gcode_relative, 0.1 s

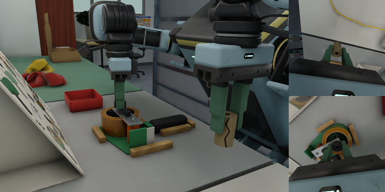R 473 7 80, 1 0 -100, -22 -98 0, 31. L 397 314 132, 1 0 -100, 100 7 1, 29. Base. Camera 656 579 279, -39 -87 -29, -91 40 1

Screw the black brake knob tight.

T1 G91 G1 X-0.1 Y-0.3 Z0.0 A-0.1 B0.1 C-12.6 S0.0
T2 G91 G1 X0.0 Y0.0 Z0.0 A0.0 B0.0 C0.0 S0.0
